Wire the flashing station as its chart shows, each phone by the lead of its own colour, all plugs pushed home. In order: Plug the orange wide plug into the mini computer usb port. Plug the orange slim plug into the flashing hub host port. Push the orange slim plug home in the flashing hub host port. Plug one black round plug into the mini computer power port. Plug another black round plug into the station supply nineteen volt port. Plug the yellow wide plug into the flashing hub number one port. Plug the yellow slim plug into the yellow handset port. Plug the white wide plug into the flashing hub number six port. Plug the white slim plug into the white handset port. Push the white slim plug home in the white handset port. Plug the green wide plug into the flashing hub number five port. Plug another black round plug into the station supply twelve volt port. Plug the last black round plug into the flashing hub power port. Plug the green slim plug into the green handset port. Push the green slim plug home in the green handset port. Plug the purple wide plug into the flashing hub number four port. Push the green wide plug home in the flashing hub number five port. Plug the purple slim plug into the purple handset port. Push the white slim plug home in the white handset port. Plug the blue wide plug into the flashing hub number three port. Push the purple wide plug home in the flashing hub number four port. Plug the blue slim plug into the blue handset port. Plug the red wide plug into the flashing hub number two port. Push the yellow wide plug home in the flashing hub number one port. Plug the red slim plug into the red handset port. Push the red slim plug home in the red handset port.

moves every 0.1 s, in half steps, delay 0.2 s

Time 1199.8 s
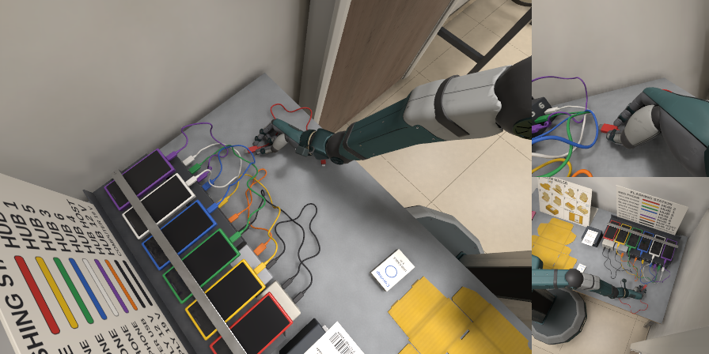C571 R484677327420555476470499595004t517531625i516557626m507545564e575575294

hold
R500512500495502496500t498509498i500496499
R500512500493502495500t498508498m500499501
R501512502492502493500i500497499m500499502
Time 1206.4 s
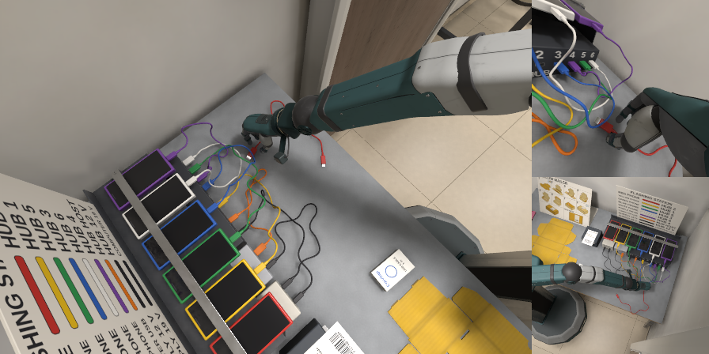C571 R482672325491599490416498554013t515527625i516567626m506543574e573560292

R494516497
R498518501
R500516500t500506500i500494500
R502512499
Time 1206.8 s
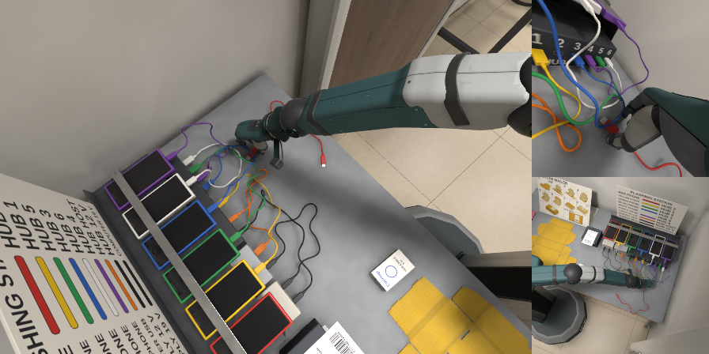C571 R480675323498600495410501544013t515527625i516567626m506543574e573568291

R502506499i500494500
Rt500505500i501492499
Rt500505500i501491499
Rt500505500i501491499
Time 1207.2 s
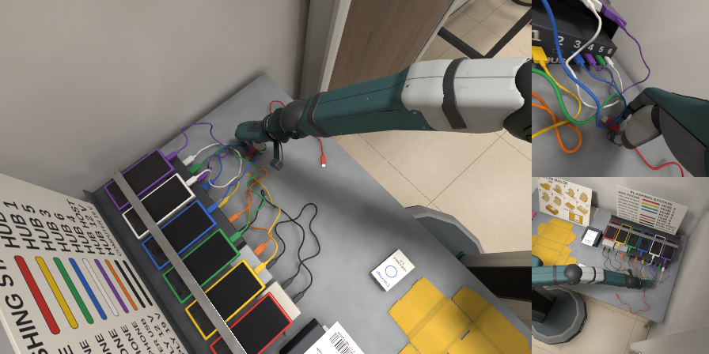C571 R479676324497600495410500544007t515532625i515565626m506543574e573570291

Rt500501500i501494499
Rt500504498i501491497
Rt500507497i501489496m500500497
hold
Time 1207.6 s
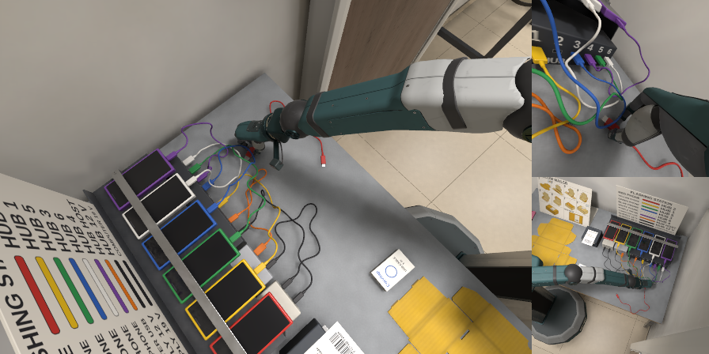C571 R479676324497600496410499544003t515535625i515563627m506543574e573570291

Rt501508498i502490497m500500497
Rm500500497
Rm500500497
Rt500506498i501492498m500500498
R504506498500502504500t500502499i500497499m500500501
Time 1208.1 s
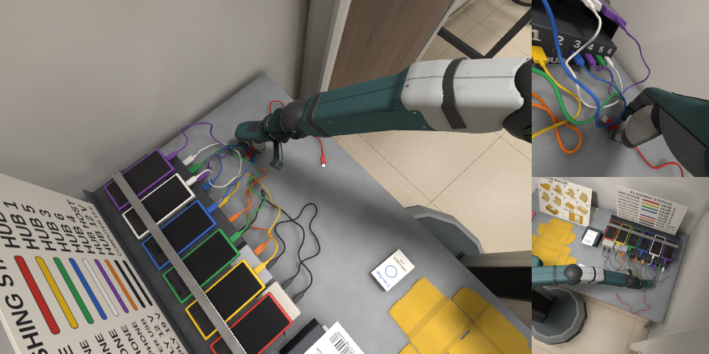C571 R479676324497600496410499544002t515535624i516562626m506543571e573570291

R505506497500504509500t500499500i500501500m500500502
R506506499500506512500t500497500i500503500
R504508500501504511500t500496500i499503500
hold
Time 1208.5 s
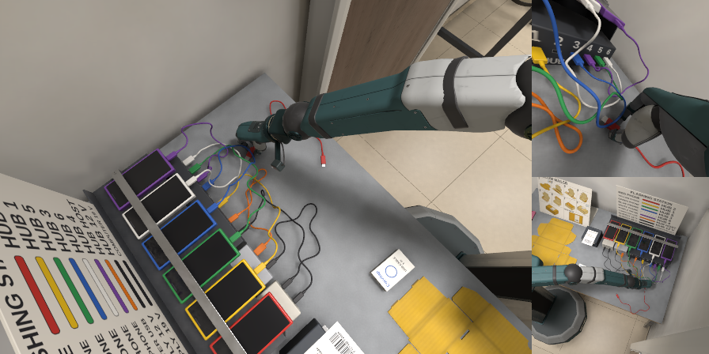C571 R480676324494600496411496545003t515535624i515562626m507543570e573569291

R502508499499502503500t500499500i500495499m500500504
Rt501504500i502491498m500500502
Rt501505499i501490497m500500498
Ri501493498m500500497
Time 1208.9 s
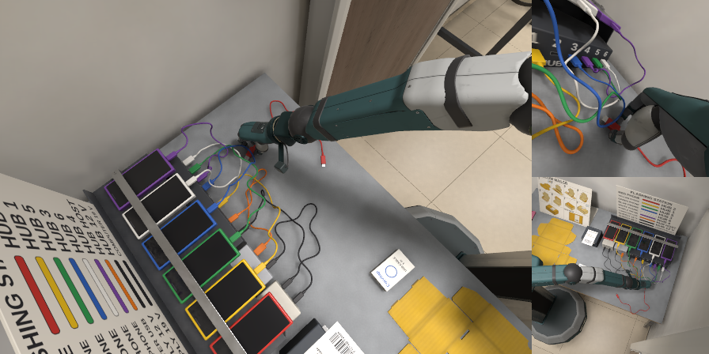C571 R480677324489599496412492547005t515534623i515564626m507543571e573567291

Rm500500497
Rm500500497
Rm500500497
Rm500500497
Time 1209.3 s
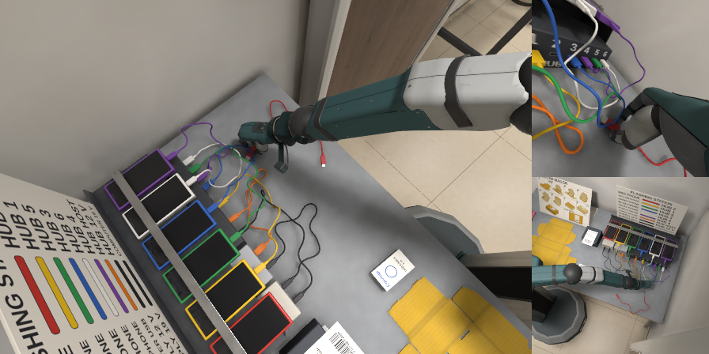C571 R480676324489599496412492547003t514535623i515561625m507543570e573567291

hold
R503508501498502501500m500500497
R502506504490512503500
R499506507482526508500
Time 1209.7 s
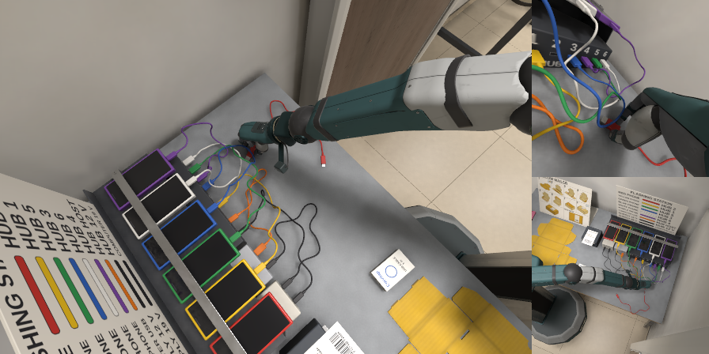C571 R480677323488599496412492547003t514535623i515561625m507544567e573567291

R499506510474532512500
R501506511475534513500
R501508511475534516500
R500508509477534520500t503506499i501496499m500501500
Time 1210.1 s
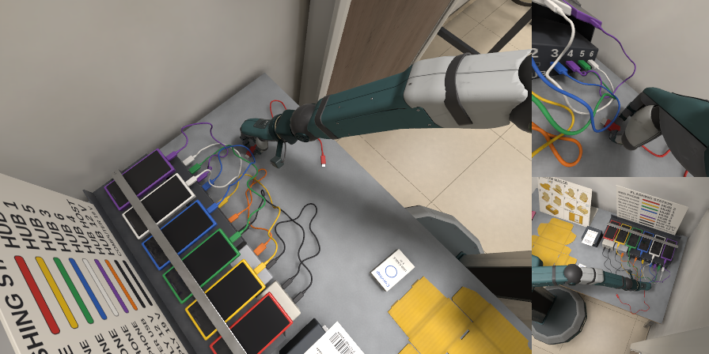C571 R480676324481597486422494562003t514534623i516561625m507544565e573568292

R500510509478532521500
R503510510478532521500
R503512510477530524500
R505512509479530528500
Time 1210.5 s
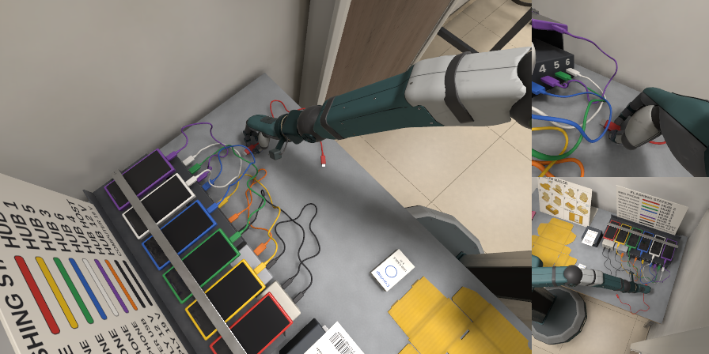C571 R479676326465591476439497579004t515534624i516561625m507544565e574568293

R505512509480528529500
R507514508481526531500
R507514508483524535500
R508514507485520535500
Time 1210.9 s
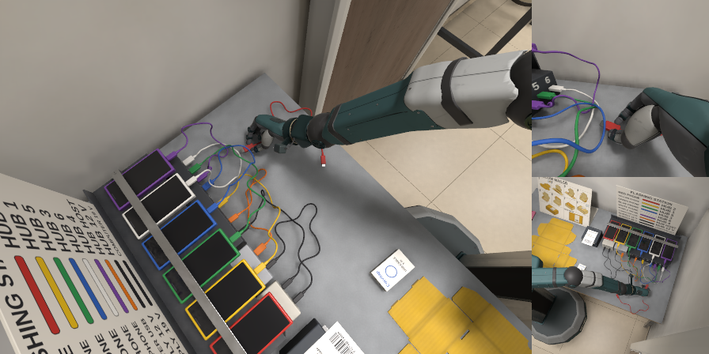C571 R479677327444578473456499590004t516534624i516561625m507545565e574569294

R508514507486518537500
R508516507486516537500
R508516507489512529500t498506498
R506514506493508520500
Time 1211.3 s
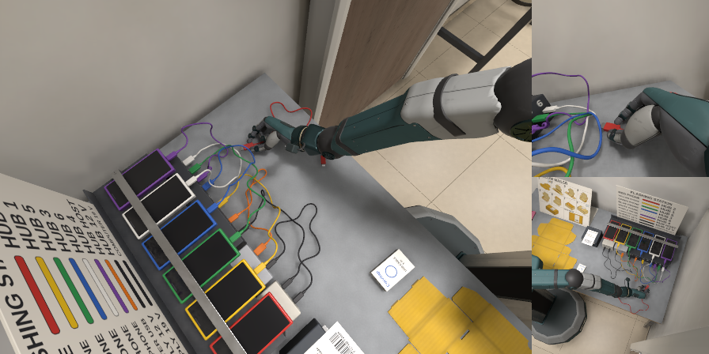C571 R480677328423558475469499595004t517533624i516560625m507545565e575575294

R505512504
hold
hold
Rt498513496i500495498m500500501
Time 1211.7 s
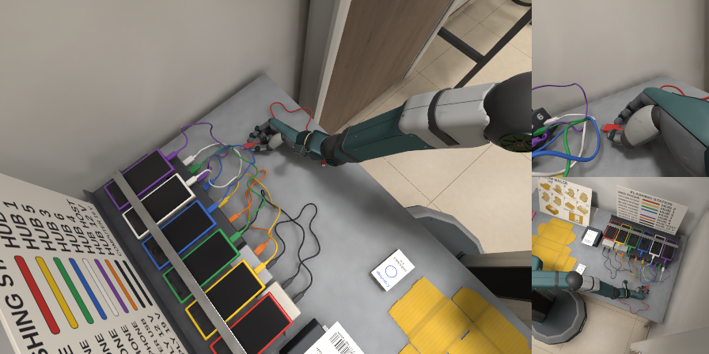C571 R480678329415547476473499596004t518532624i517559625m507545565e577582294

Rt498518494i501490497
Ri501489497m500500499
R504510503
Rt498516494i501489496
hold
